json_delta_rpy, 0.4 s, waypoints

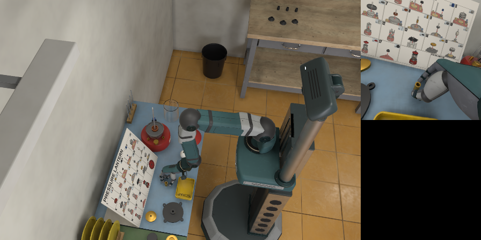R 494 126 27, 13 40 -91, 95 -30 0, 13, tips 15 27 124, 15 67 126, 6 43 75. Base. Camera 280 920 1763, 10 -57 -81, -99 -16 0

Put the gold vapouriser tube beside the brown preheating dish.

{"arm": {"position": {"x": 0.1, "y": -0.7, "z": -0.2}, "rotation": {"roll": -0.2, "pitch": 0.2, "yaw": -1.0}, "grip": 0.04, "thumb": {"thumb_x": 0.0, "thumb_y": 6.1, "thumb_z": 0.0}, "index": {"index_x": 0.5, "index_y": -7.9, "index_z": 0.1}, "middle": {"middle_x": 0.0, "middle_y": -0.4, "middle_z": -0.6}}, "base": {"forward": -0.1, "left": 0.0, "turn_left": 0.0}}
